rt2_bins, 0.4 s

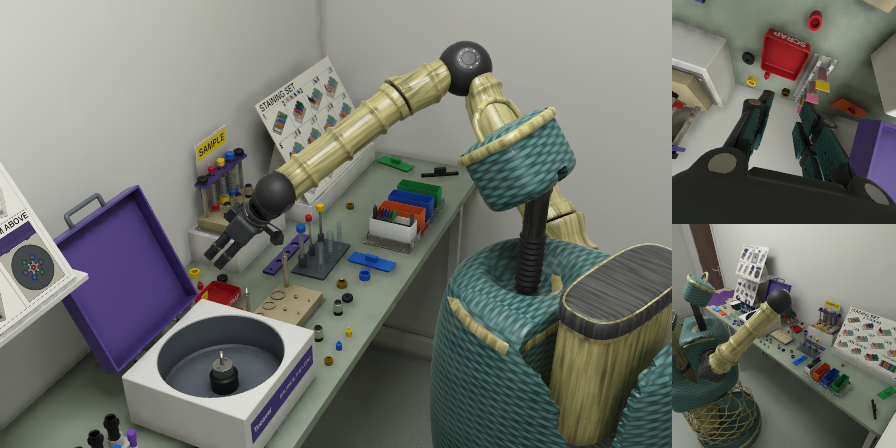R 705 216 962, 57 28 -77, -44 90 0, 36. Base. Camera -598 977 1922, 66 -55 -52, -65 -76 -2

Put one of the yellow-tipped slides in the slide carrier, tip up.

0 128 175 106 129 128 129 172 128 128 128
